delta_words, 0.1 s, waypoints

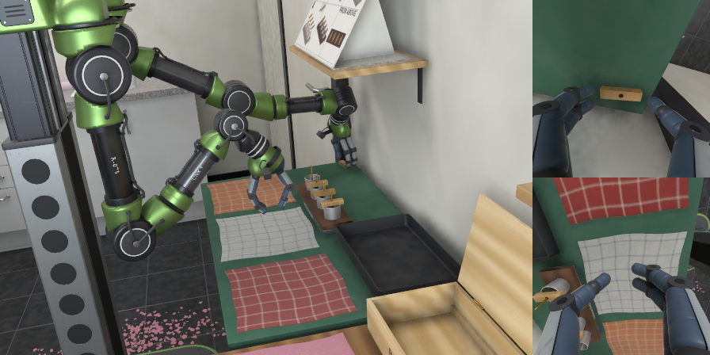R -43 577 1268, 3 100 1, -99 3 -13, 29, tips 0 -24 146, 12 22 147, -12 22 147. L 204 666 1789, 11 99 4, -33 0 94, 74, tips 0 46 145, 12 -45 147, -12 -45 147. Base. Camera 695, -4 37 93, 100 10 0

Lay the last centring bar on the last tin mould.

R near 1 close 1t500499500i500500500m500500500 L right 1 down 11 tipaway 0 open 1t500499500 B499500500
